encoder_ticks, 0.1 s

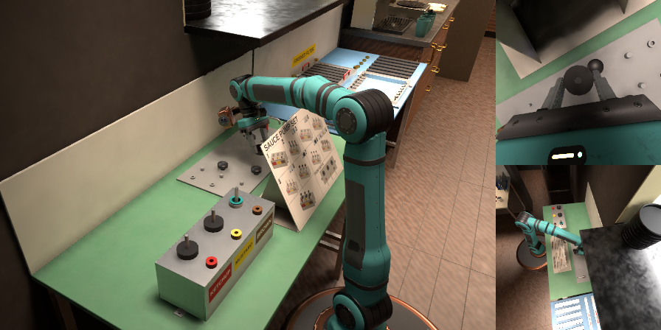R joints 26 9 99 -5 97 -10, 575 -271 898, -41 11 -91, 26 97 -1, 53. Base. Camera -27 892 1666, 41 -73 -54, -86 -51 3
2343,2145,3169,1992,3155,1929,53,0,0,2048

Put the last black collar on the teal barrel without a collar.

2290,2098,3184,2025,3183,1988,43,0,0,2048
